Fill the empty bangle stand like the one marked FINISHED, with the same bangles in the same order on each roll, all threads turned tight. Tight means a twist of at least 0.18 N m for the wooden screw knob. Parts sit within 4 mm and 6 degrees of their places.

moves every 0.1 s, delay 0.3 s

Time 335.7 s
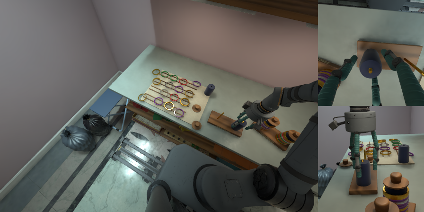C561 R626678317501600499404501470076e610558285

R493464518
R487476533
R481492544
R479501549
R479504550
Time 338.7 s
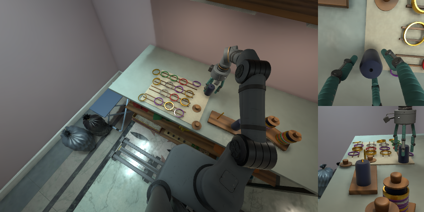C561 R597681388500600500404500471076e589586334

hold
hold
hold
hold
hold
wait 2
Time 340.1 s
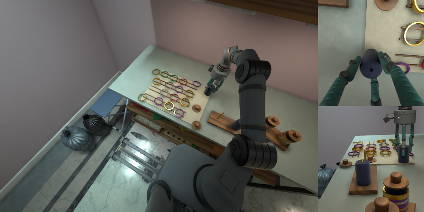C561 R597681388500600500404500471054e589586334

R509471454
R509473451
R509475451
R508475451
R508477451
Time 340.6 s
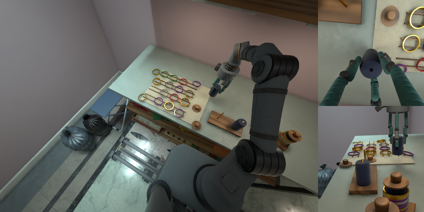C561 R599666374500600502404501471054e591569319

R509481453
R507488462
R505495474
R502500488
R500501497
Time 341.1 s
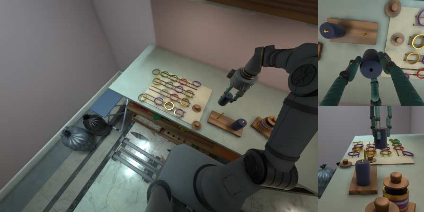C561 R604653346500600502404501471054e595551292

R500500499
hold
R500500498
R496500491
R492500484
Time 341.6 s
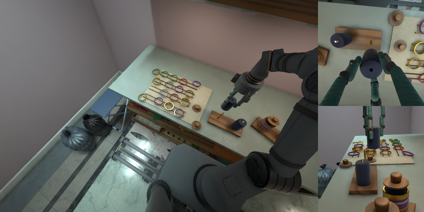C561 R604652341500600500404500471054e595550290

R491501480499500500500
R492502481
R495504489499500500500
R498505496
R499506499
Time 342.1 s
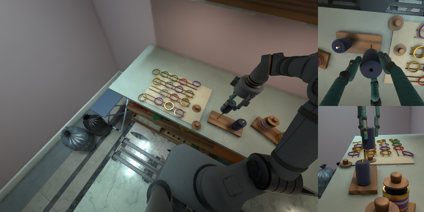C561 R602653335500600500404500470054e594548286

R500505500
R500503500
hold
hold
hold
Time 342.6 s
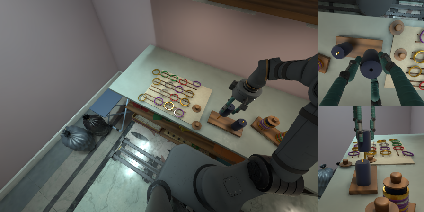C561 R600655332500600499404500471054e593548284

R500511500
R500524500
R500533500
R500535500
R500531499e503515512
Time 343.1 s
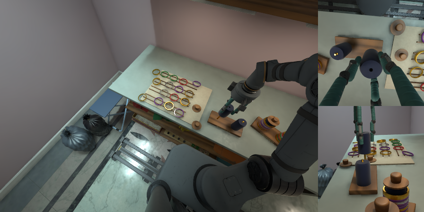C561 R600659332500600499404500470054e594549286

R500525499e503515508
R500517499e502511506
R500511499e501505506
R500506499
hold
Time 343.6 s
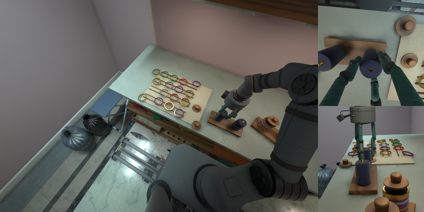C561 R600676332501600499404500471054e595557294

hold
R500500500500500500522
hold
hold
hold
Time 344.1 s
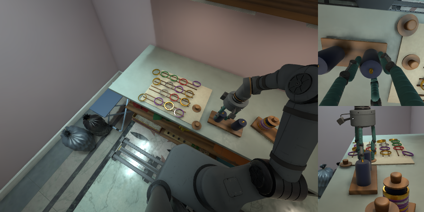C561 R600678332500600500404500470053e595559295

hold
hold
hold
hold
R500488500
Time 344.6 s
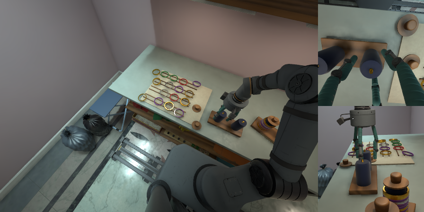C561 R600678332500600499404500470076e595559295

R499475500
R492465503500499500500
R482463506500497500500
R467476511500495500500
R455493515499493500500
R450505517499492500500
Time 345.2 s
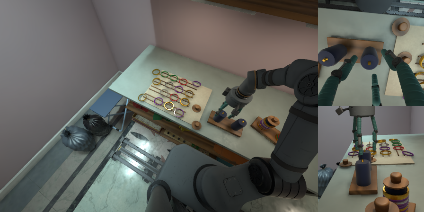C561 R598666333500600500405500469076e594554291

R450511517500492500500
R451514515500492500500
R452515515500492501500
R452516515501492501500
R453515515501492501500
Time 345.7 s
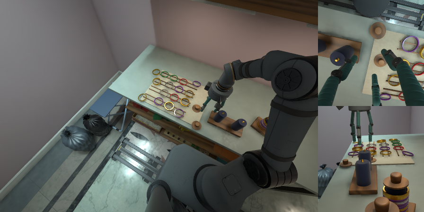C561 R571666341501600499410501456076e578554299

R452515515500492500500e470517518
R452515516500492500500
R452515515501492501500
R453515515501493501500
R454515515501493501500
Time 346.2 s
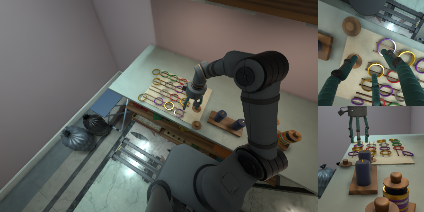C561 R547674349501600499417500444076e565560308

R457514514501493501500
R467510511501495501500
R478507507501496501500
R490503504
hold
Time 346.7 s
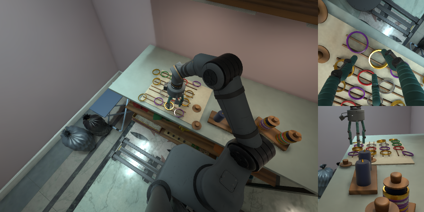C561 R523682357500600499426500433076e548570318

R500500500500500500500
hold
hold
R499506499
R498512498501500500500
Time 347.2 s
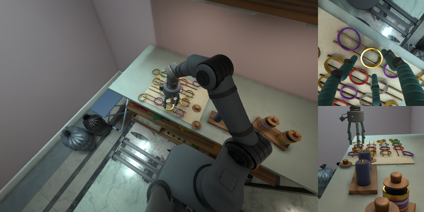C561 R518683359500600500427500431076e543572320

R499515498
R500513499
R500510499
R500506500
hold
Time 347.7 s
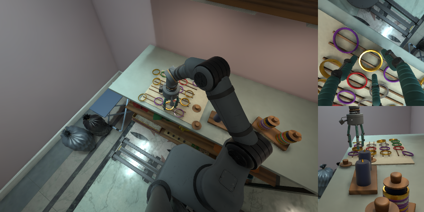C561 R518688358500600500427501431076e542575321

hold
R500500500500500500488
hold
hold
hold
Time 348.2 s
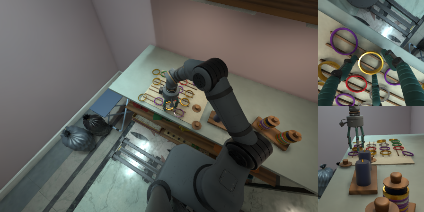C561 R518690358500600500427501431076e541576322

hold
hold
R502488500
R507477498
R522475492
R536479486500501500500
